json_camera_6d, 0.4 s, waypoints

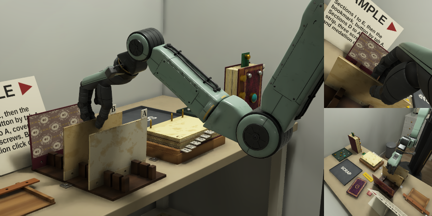R -173 32 1393, -12 93 34, -76 -31 57, 10, tips 19 42 148, 31 70 150, 8 71 150, -14 49 80. Base. Camera 535, 1 -97 -26
{"arm": {"position": [-0.173, 0.032, 1.393], "rotation": [-0.633, 0.187, -0.751, -0.765, -0.306, 0.567], "gripper": 0.010, "thumb": [0.019, 0.042, 0.148], "index": [0.031, 0.070, 0.150], "middle": [0.008, 0.071, 0.150], "ring": [-0.014, 0.049, 0.080]}, "base": [0.000, 0.000, 0.000]}

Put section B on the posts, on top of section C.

{"arm": {"position": [-0.173, 0.032, 1.393], "rotation": [-0.632, 0.195, -0.750, -0.765, -0.308, 0.565], "gripper": 0.003, "thumb": [0.019, 0.045, 0.149], "index": [0.031, 0.065, 0.150], "middle": [0.008, 0.066, 0.150], "ring": [-0.013, 0.049, 0.080]}, "base": [0.000, 0.000, 0.001]}
